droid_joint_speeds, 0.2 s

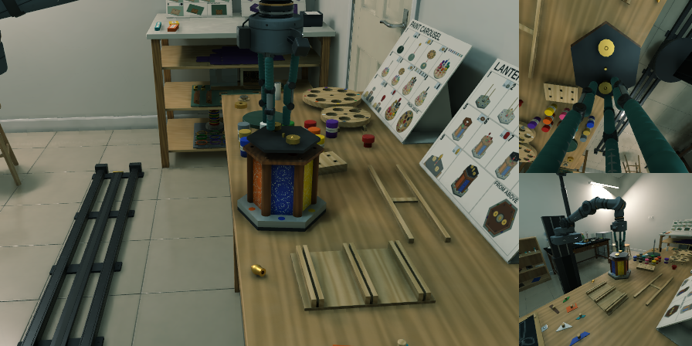R joints -8 -12 64 39 -28 93 -163, 692 199 1012, 0 0 -100, -41 -91 0, 32. Torso joints 849. Base. Camera 569 -766 1360, 9 90 -43, 100 -10 0

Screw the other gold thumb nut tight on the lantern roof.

[0.01, -0.01, -0.01, 0.02, 0.01, -0.01, -0.02, 0.75, 0.000, 0.000, 0.000, 0.00]
